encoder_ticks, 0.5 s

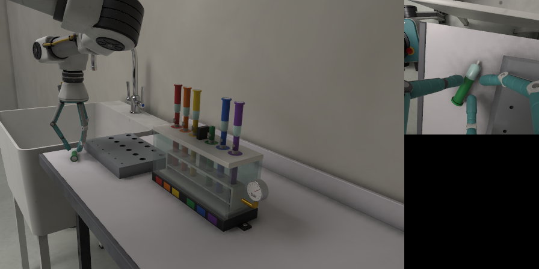R joints 72 36 -102 118 67 -79 123, 441 -72 33, -3 -2 -100, 80 -59 -2, 26, tips 0 -20 200, 17 10 199, -17 10 200. Torso joints 486. Base. Camera -128 -972 411, 77 56 -30, 60 -80 5
2865,2455,887,3394,2815,1148,3445,26,0,-20,200,17,10,199,-17,10,200,486,0,0,2048

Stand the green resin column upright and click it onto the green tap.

2834,2582,890,3488,2709,1290,3301,28,0,-20,200,17,10,200,-17,10,200,486,0,0,2048
